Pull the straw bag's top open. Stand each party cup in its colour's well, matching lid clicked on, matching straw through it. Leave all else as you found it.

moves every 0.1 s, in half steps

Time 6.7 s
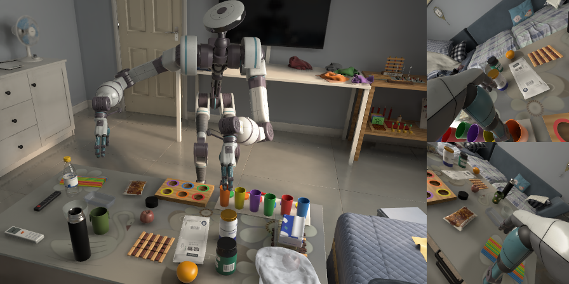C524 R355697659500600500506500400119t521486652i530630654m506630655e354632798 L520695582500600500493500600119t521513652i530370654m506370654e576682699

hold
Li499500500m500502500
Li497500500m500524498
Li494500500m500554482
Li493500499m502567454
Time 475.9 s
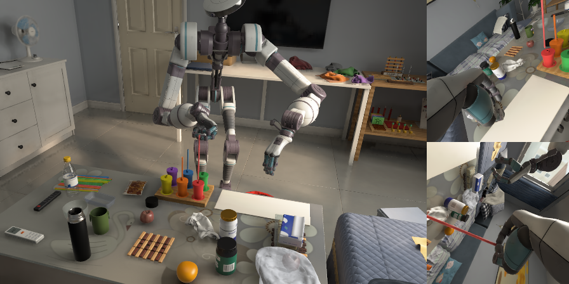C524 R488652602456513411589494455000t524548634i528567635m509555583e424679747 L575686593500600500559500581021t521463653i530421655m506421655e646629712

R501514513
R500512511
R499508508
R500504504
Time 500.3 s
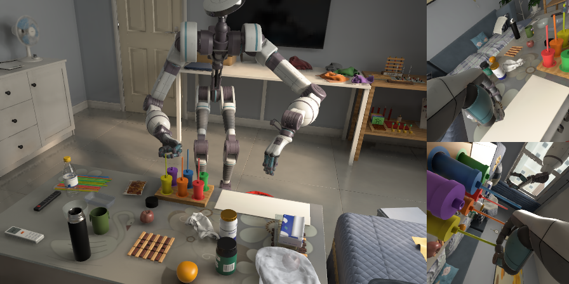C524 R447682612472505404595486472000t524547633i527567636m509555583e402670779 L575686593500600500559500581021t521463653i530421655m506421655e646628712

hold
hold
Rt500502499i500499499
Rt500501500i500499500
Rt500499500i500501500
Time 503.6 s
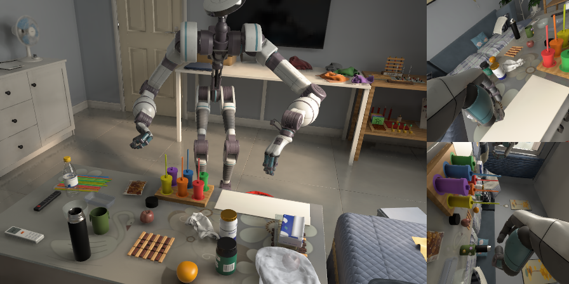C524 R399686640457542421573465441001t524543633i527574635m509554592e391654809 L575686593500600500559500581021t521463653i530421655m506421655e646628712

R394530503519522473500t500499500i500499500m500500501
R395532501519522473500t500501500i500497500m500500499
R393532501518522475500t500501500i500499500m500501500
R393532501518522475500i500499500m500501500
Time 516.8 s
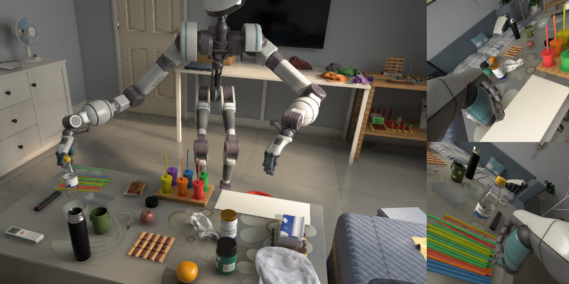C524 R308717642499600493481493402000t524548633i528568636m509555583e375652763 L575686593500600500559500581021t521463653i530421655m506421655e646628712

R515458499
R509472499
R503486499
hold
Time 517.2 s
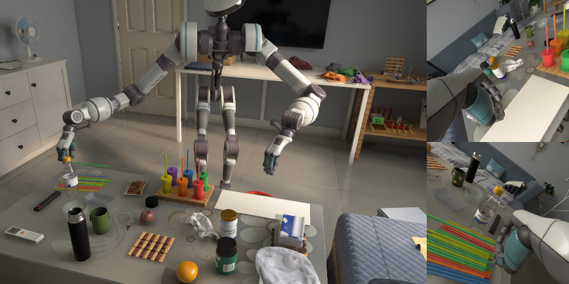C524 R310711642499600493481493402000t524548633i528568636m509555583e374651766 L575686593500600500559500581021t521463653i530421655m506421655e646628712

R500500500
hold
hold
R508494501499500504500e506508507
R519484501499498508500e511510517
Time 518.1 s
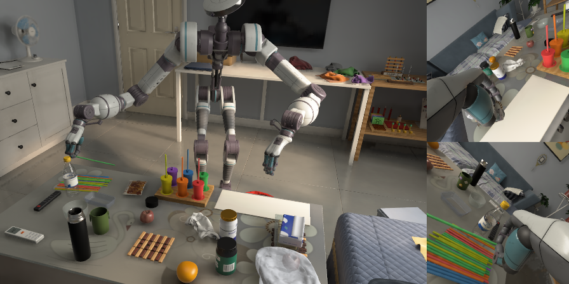C524 R321701642483598491485488402000t524548633i528568636m509555583e378654775 L575686593500600500559500581021t521463653i530421655m506421655e646628712

R584428504496492533500e533522549
R586426504496492535500e536524541
R588426505496492535500e536524535
R588428505496492533500e534522528
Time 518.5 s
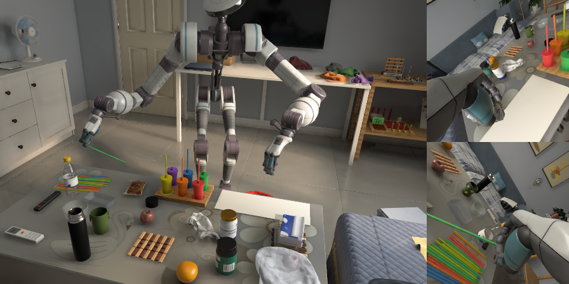C524 R339684643459590486495482402000t524548633i528568636m509555583e385659784 L575686593500600500559500581021t521463653i530421655m506421655e646629712

R590434504496492533500e537522520
R595440503497492531500e541522517
R599452505498492529500e544526512
R602462506498494529500e550530510
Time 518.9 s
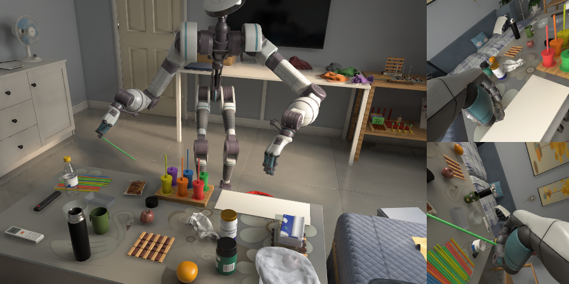C524 R358672644441578480505479402000t524548633i528568636m509555583e394664788 L575686593500600500559500581021t521463653i530421655m506421655e646628712

R607472506497494526500
R611476505497494525500
R613480506498494523500
R614480504497496525500
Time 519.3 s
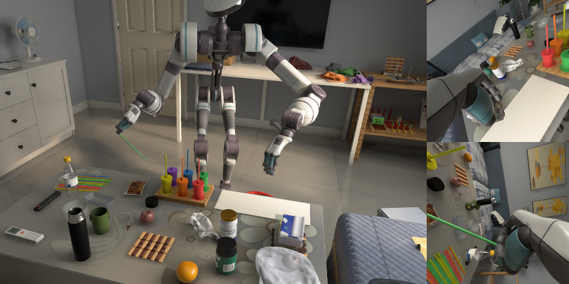C524 R382666645428566476513478403000t524548633i528568636m509555583e406671790 L575686593500600500559500581021t521463653i530421655m506421655e646628712

R611482505497496525500
R611482505498494523500
R613480506498494523500
R613480506497494525500
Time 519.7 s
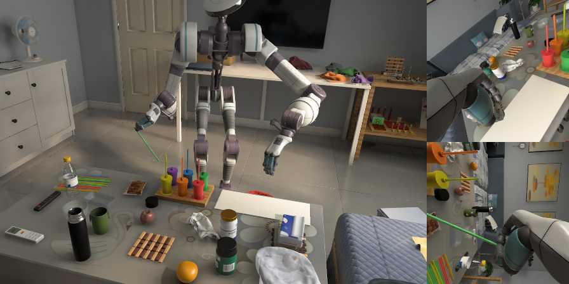C524 R405661646419552472520479404000t524548633i528568636m509555583e422677790 L575686593500600500559500581021t521463653i530421655m506421655e646628712

R611482505497494525500e561516502
R611482505497494525500e522508491
R611482505497496525500e514506486
R609482506497496525500e516508480
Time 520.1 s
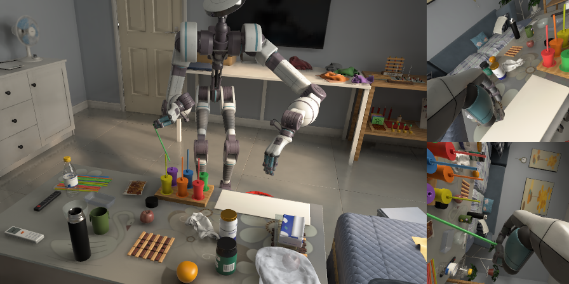C524 R429656647412535468527482406000t524548633i528568636m509555583e430679789 L575685593500600500559500581021t521463653i530421655m506421655e646628712

R609482505496494522500e510508472
R611482505498494523500e518510470
R609482505497494525500e517510461
R609482505497494525500e510510450
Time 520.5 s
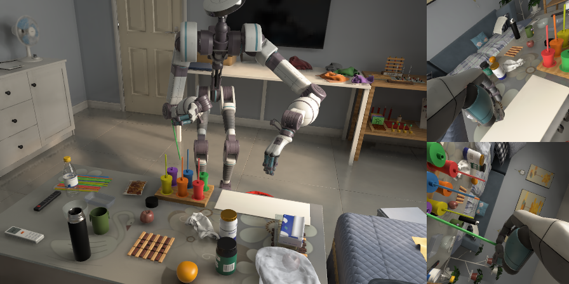C524 R453651649409519463534485407000t524548633i528568636m509555583e434681782 L575686593500600500559500581021t521463653i530421655m506421655e646628712

R603484500498496523500e517512449
R596488493497496518500e513508432
R585492483499496515500e515508431
R572496473500498513500e515506426
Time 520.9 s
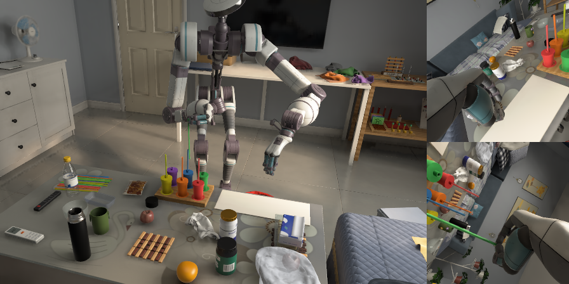C524 R473647647408506460539488409000t524548633i528568636m509555583e437683769 L575686593500600500559500581021t521463653i530421655m506421655e646628712

R559500462499498508500e511502419
R548504452e502496409
R540508444e503494407
R536508443e514494422
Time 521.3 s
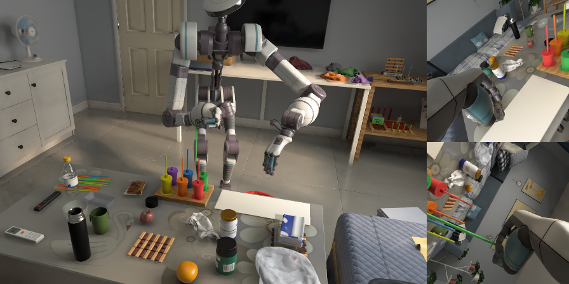C524 R483648636408503460540489409000t524548633i528568636m509555583e439683751 L575686593500600500559500581021t521463653i530421655m506421655e646628712

R536508445e510488421
R535506447e509486424
R528506453e515490444
R525506462e523496468
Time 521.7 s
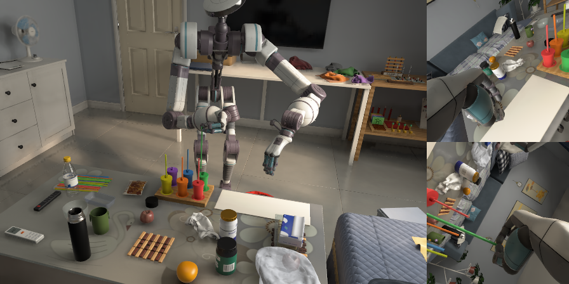C524 R490650626408503460539489409000t524548633i528568636m509555583e442681736 L575686593500600500559500581021t521463653i530421655m506421655e646628712

R518502475e518496481
R512502485
R505500491
hold
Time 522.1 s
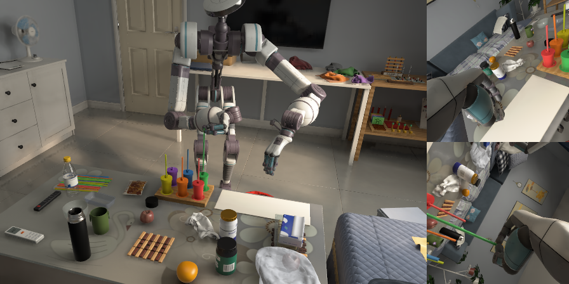C524 R492650622409503460540489409000t524548633i528568636m509555583e445680733 L575686593500600500559500581021t521463653i530421655m506421655e646628712

hold
hold
R499506504
R498514506
R498516506
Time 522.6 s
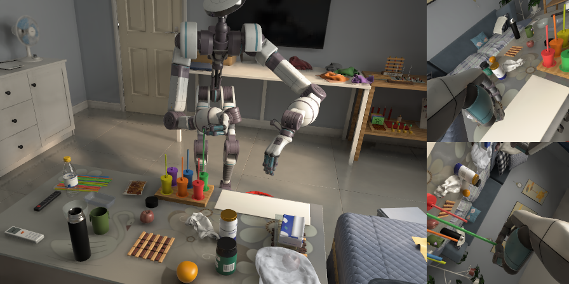C524 R492652623409503459540489409000t524548633i528568636m509555583e444681734 L575686593500600500559500581021t521463653i530421655m506421655e646628712

R500514504
R500508504
hold
hold
hold
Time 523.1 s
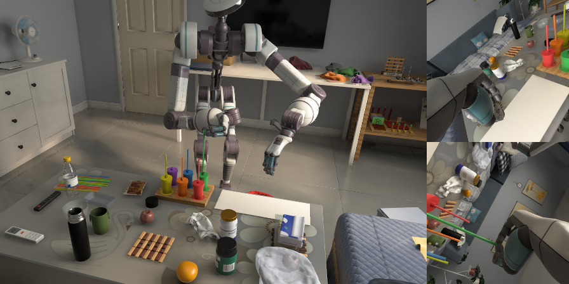C524 R492653624409503459540489409000t524548633i528568636m509555583e444681735 L575686593500600500559500581021t521463653i530421655m506421655e646628712

R500504500
R501506498
R501510498
R500512500
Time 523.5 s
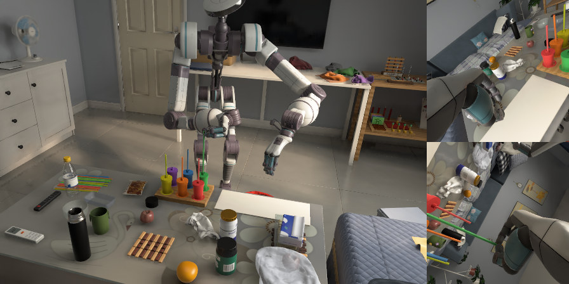C524 R492655624409503460540489409000t524548633i528568636m509555583e444681735 L575686593500600500559500581021t521463653i530421655m506421655e646628712

R500514500
R500510500
hold
hold
hold
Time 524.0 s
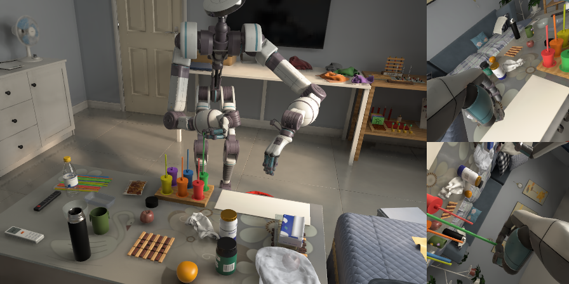C524 R492656624409503460540489409000t524548633i528568636m509555583e444681736 L575686593500600500559500581021t521463653i530421655m506421655e646628712

R498512499
R498526499
R500542500e492502505
R500552500e492502505
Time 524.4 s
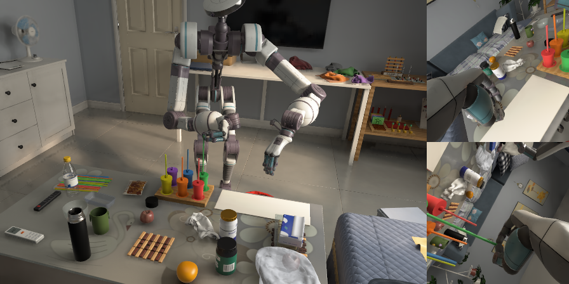C524 R492661624409503460540489409000t524548633i528568636m509555583e443681737 L575686593500600500559500581021t521463653i530421655m506421655e646628712

R498558499e495502509
R498558499e498500510
R500558500e499500508
R500556500
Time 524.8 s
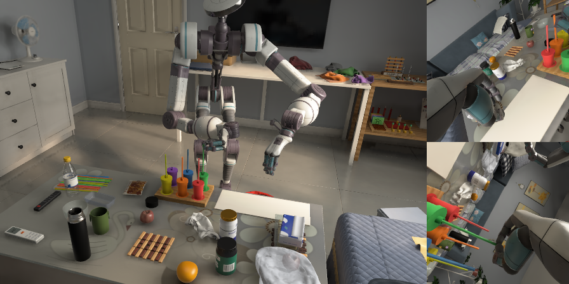C524 R492674624408503460540488409000t524548633i528568636m509555583e442681739 L575685593500600500559500581021t521463653i530421655m506421655e646628712

R500546500
R500532500
R500516500
R500506500
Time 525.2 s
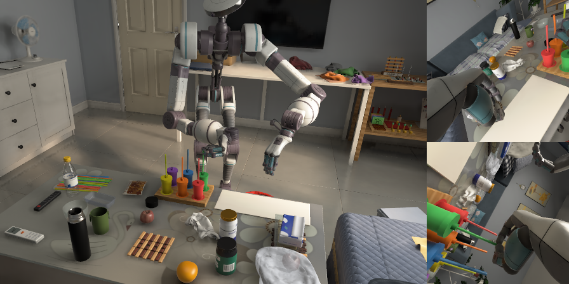C524 R492681623409503460540489409000t524548633i528568636m509555583e442682740 L575686593500600500559500581021t521463653i530421655m506421655e646628712

hold
hold
Rt501501500i500499499
Rt499500500i500499500
Rt500499500i500501500
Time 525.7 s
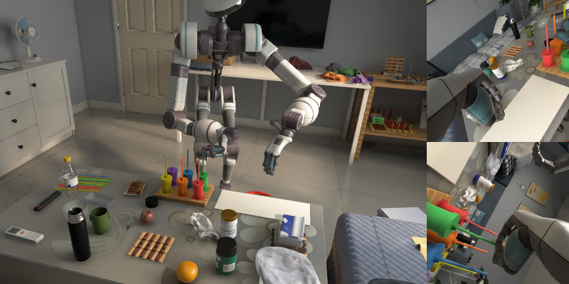C524 R492681623409503460540489409000t524548633i528568636m509555583e442682740 L575686593500600500559500581021t521463653i530421655m506421655e646628712

hold
Rt500498500i500502500
Rt500497500i499504500m500500503
Rt500493500i499507500m500499506
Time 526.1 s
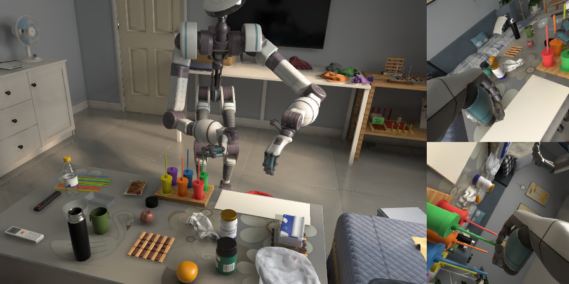C524 R492681623409503460540489409000t524546633i528570636m509555583e442682740 L575686593500600500559500581021t521463653i530421655m506421655e646628712

Rm500500507
Rt500496500m500500506
Rt500499500m500500504
Rm500500503
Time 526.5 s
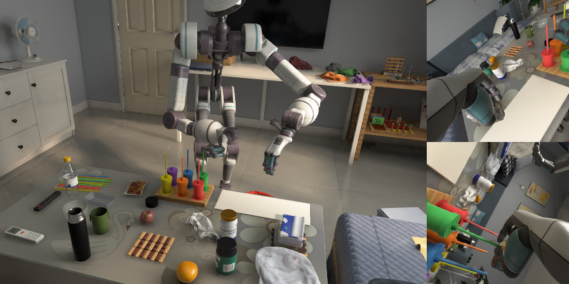C524 R492681623409503460540489409004t524540633i527576636m509554591e442682740 L575686593500600500559500581021t521463653i530421655m506421655e646628712

hold
hold
hold
R506498502
R511494504
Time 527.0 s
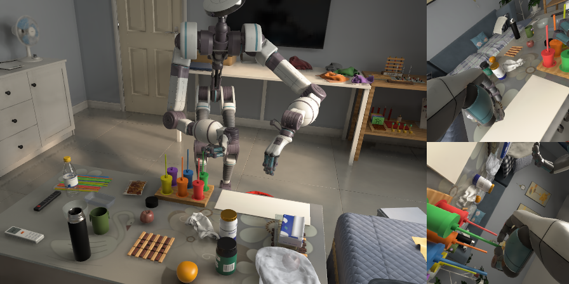C524 R492681624409503460540489409004t524540633i527576636m509554593e442682740 L575686593500600500559500581021t521463653i530421655m506421655e646628712

R514490509501500498500
R511486511501502496500
R500480513502504490500
R481472512502504484500
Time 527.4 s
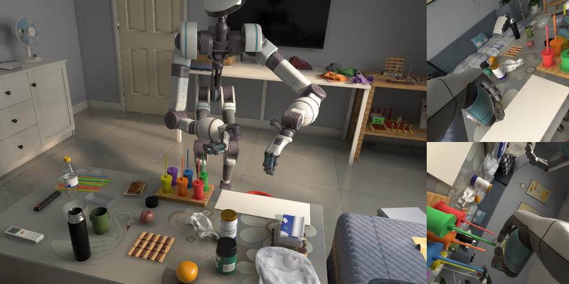C524 R493678626408509461538487408004t524540633i527576636m509554593e445682741 L575686593500600500559500581021t521463653i530421655m506421655e646628712

R454470508503504475500e477500515
R431468506503506469500e466500517
R415466505504508465500e462498522
R405464503504510465500e459496523
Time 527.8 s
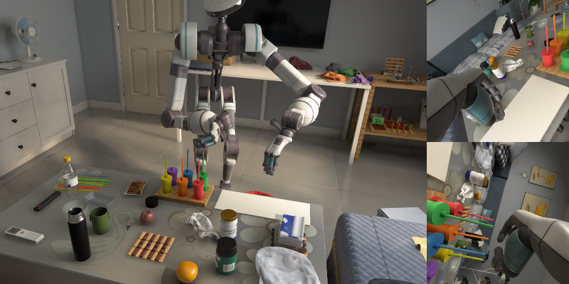C524 R478671628411531466530482406004t524540633i527576636m509554593e438682745 L575685593500600500559500581021t521463653i530421655m506421655e646629712

R399462501505510463500e460494521
R397466500505508463500e458494521
R399466501503508463500e460494517
R399468503505510463500e460492515
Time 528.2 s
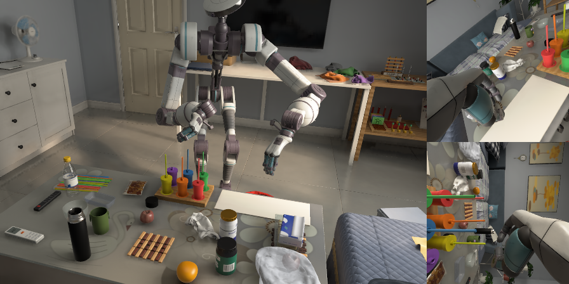C524 R457665628421555473519479404004t524540633i527576636m509554593e429681750 L575686593500600500559500581021t521463653i530421655m506421655e646629712

R397476502504510465500e460490517
R396486504503508469500t500502500i500498499e453488523
R395502506503506474500t500501500i500499499
R395512506502506477500t500503499i500497499m500500498
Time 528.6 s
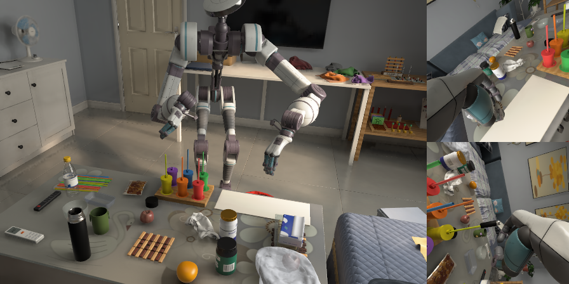C524 R435665629435572478509479403002t524541633i527575635m509554593e419679755 L575686593500600500559500581021t521463653i530421655m506421655e646628712

R395526508503504482500t500501500i500499500m500500501
R394534510502504484500t500499500i500500501m500500501
R393540511501504485500t500501500i500499500m499500500e441474555
R395542512501504485500t500501500i500499500m499500500e444472554
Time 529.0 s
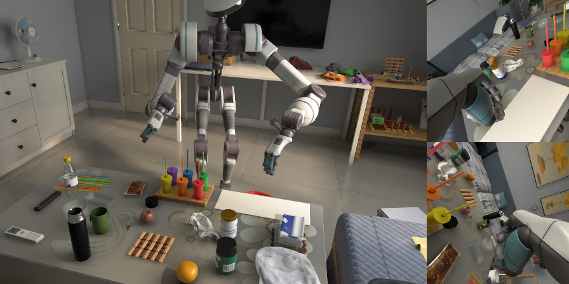C524 R413672632443580481504480402001t524542633i527573635m508554593e407674766 L575686593500600500559500581021t521463653i530421655m506421655e646628712

R394540510501504485500t500501500
R394540510501504485500t500502499i500497499m500500498
R394542510501502485500t500501500i500499500m501500500
R393542511502502484500
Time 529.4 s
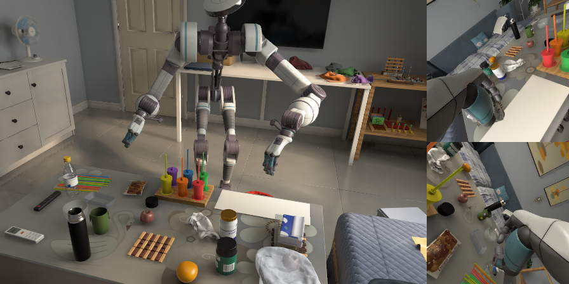C524 R390682634452587484499481402000t524544633i527572635m509554592e397668776 L575686593500600500559500581021t521463653i530421655m506421655e646628712

R393542511502504484500t500502499i500498499m500500498
R393540511501504485500t500499500i500500501m500500501
R396542510501504485500t500501500i500498500m500500499
R395542512501504485500t500500501i500501501m500500502
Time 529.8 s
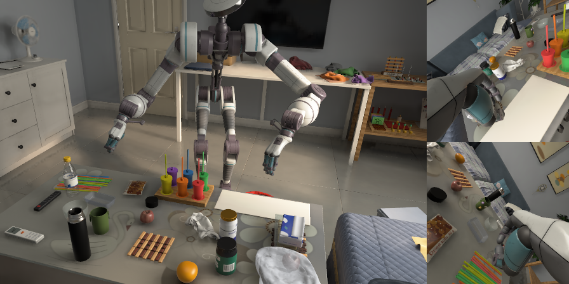C524 R368691636463592487494483402000t524544632i527571635m509554592e388661782 L575686593500600500559500581021t521463653i530421655m506421655e646628712

R393540511501504485500
R393542511501504485500
R394542510501502485500
R393542511502502484500
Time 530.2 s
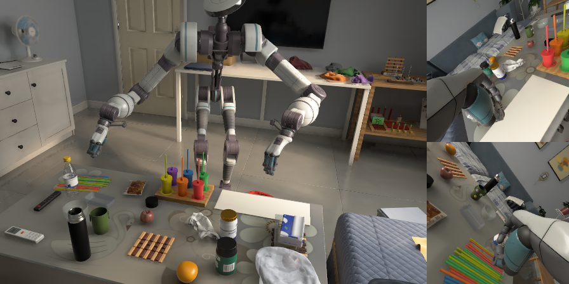C524 R346700639473596489490485402000t524544633i527572636m509554593e378653783 L575686593500600500559500581021t521463653i530421655m506421655e646628712

R393540511502504484500
R394542510501504485500
R394542510503504486500e462464475
R393542511503504486500
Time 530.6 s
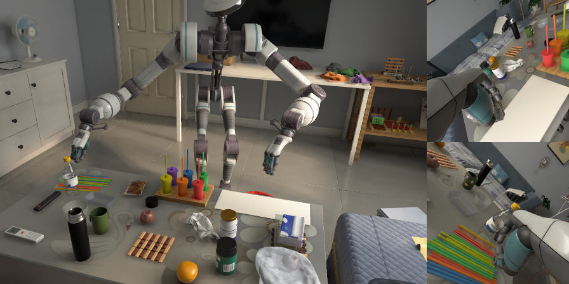C524 R323709641484598491486489402000t524544633i527572636m509554593e369644780 L575685593500600500559500581021t521463653i530421655m506421655e646628712

R393542511501504485500
R395542512501504485500
R402542510500504487500
R411546509502504488500
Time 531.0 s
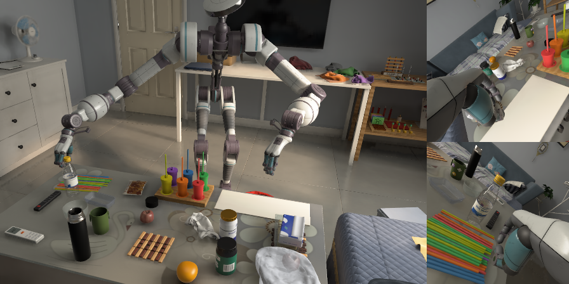C524 R302719643494600492482491402000t524544633i527572636m509554593e362638769 L575685593500600500559500581021t521463653i530421655m506421655e646628712

R429550508502502490500
R447550506500502494500
R466548504501502496500
R482540502
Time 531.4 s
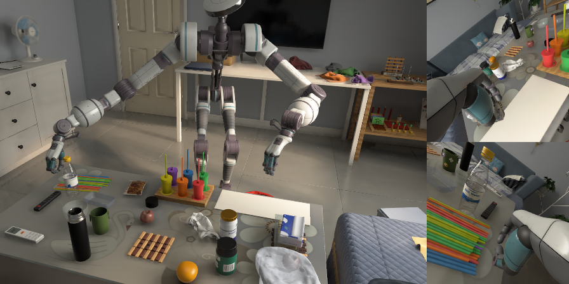C524 R292729644500600493481493402000t524544633i527572636m509554593e364640755 L575686593500600500559500581021t521463653i530421655m506421655e646628712

R496530500
R500520500
R500508500
R500502500
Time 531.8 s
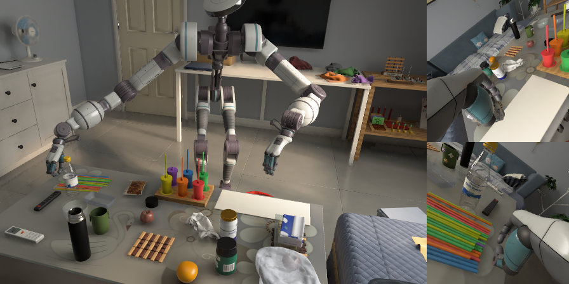C524 R292733644500600493481493402000t524544633i527572636m509554593e366641751 L575686593500600500559500581021t521463653i530421655m506421655e646628712

hold
hold
R503516499
R506530500500498500500
R509538499
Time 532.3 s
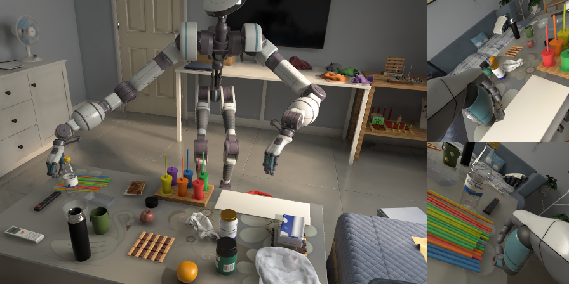C524 R292736644500600493481493402000t524544633i527572636m509554593e367642749 L575686593500600500559500581021t521463653i530421655m506421655e646628712

R509536499
R511524500
R508508501
R504500500
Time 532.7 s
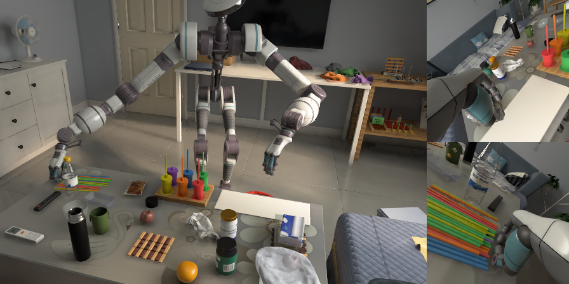C524 R294741644500600493482493402000t524544633i527572636m509554593e369644747 L575686593500600500559500581021t521463653i530421655m506421655e646628712

hold
hold
hold
R504500501
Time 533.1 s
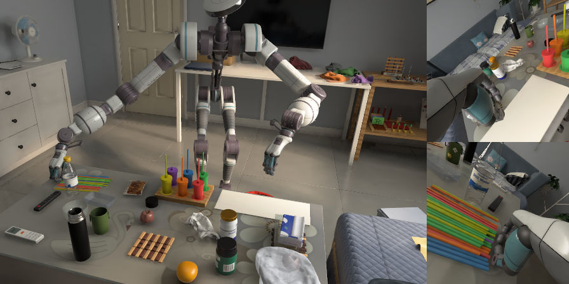C524 R294741644500600493482493402000t524544633i527572636m509554593e369644747 L575686593500600500559500581021t521463653i530421655m506421655e646628712

R508500501
R513502499
R518502498
R522500498
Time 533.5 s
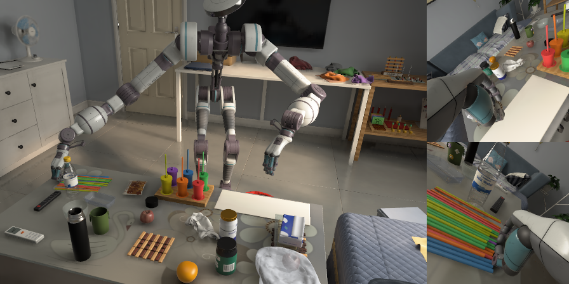C524 R298741644499600493482493402000t524544633i527572636m509554593e369645750 L575686593500600500559500581021t521463653i530421655m506421655e646628712

R524500498
R524500498
R522500498
R518502498
